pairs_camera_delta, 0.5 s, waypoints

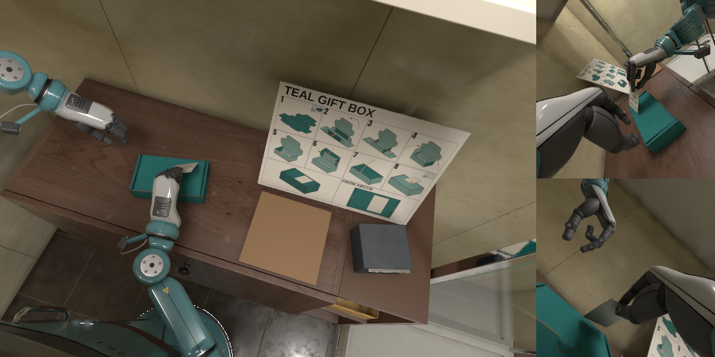R -210 -13 733, 11 -48 87, 11 -86 -49, 0, tips 15 41 124, 18 51 126, 6 45 62. L -350 -87 720, 9 44 89, -99 -3 11, 12, tips 15 -27 125, 16 -66 125, 7 -44 74. Base. Camera 797, 8 -43 -90

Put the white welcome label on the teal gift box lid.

R: position x=-18 y=-4 z=+2 rotation rx=-0.1 ry=-0.2 rz=-0.2 thumb thumb_x=+2 thumb_y=+9 thumb_z=-3 index index_x=+1 index_y=-9 index_z=-3 middle middle_x=+0 middle_y=+0 middle_z=+0 | L: position x=+0 y=+0 z=+0 grip=-1 thumb thumb_x=+0 thumb_y=+0 thumb_z=+0 index index_x=+0 index_y=+0 index_z=+0 middle middle_x=+0 middle_y=+0 middle_z=+0
